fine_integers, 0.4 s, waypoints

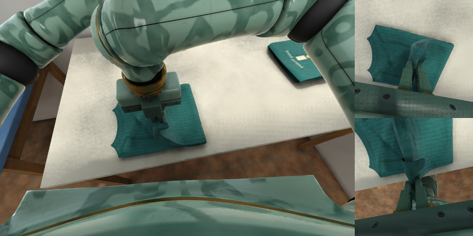R 316 40 1001, -1 0 -100, 14 -99 0, 8. L 506 68 1001, 1 0 -100, 14 -99 0, 8. Base. Camera 148 -4 1311, 46 -2 -89, -5 -100 0
31602,3953,100119,-31336,-2166,176,792,50648,6796,100071,31319,2147,162,838,0,0,0

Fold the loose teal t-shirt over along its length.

31556,4117,99970,-31330,-2170,179,535,50612,6961,99917,31317,2150,165,527,-1,13,1
